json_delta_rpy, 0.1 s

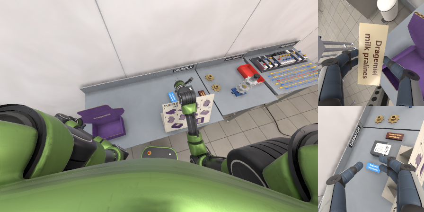R 576 -139 339, 63 -29 -72, -65 -70 -29, 36, tips 0 -27 145, 12 26 147, -12 26 147. L 215 600 203, -31 42 -85, 79 -38 -48, 51, tips 0 34 145, 12 -34 146, -12 -34 146. Base. Camera 94 6 962, 44 3 -90, 7 -100 0

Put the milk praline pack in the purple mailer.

{"right": {"grip": 0.28}, "left": {"position": {"x": 5.6, "y": -21.3, "z": -9.8}, "rotation": {"roll": -2.8, "pitch": -1.4, "yaw": -3.3}, "grip": 0.29}}
